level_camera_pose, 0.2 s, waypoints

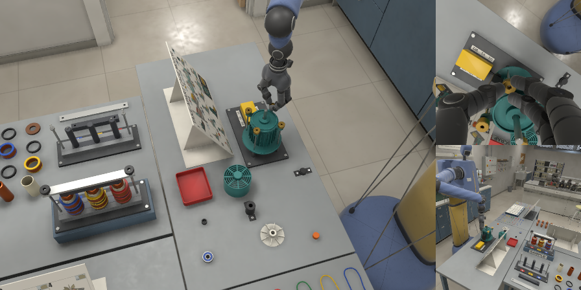R 199 1161 965, 1 100 -2, 71 -2 -71, 5, tips 0 -16 175, 15 12 178, -15 10 177. Base. Camera 1357, 0 83 56, 100 0 0
R550790491501600498571498429005t500500500i500500500m500500500 B500500500

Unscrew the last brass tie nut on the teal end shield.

R550791491502600499594498467000t500502499i500497499m500498499
